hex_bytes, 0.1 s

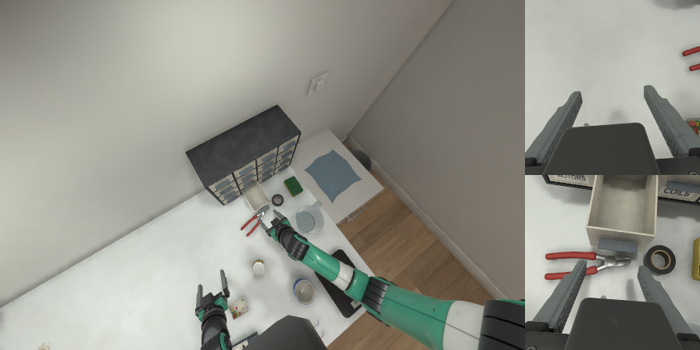R 26 794 108, -35 80 49, 81 0 58, 66. L -190 754 -129, -32 81 49, 84 0 54, 80. Base. Camera 1654, 0 93 36, 100 0 0

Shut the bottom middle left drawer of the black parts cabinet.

80B7F78147E580180B2CA800800800800800800000800800800
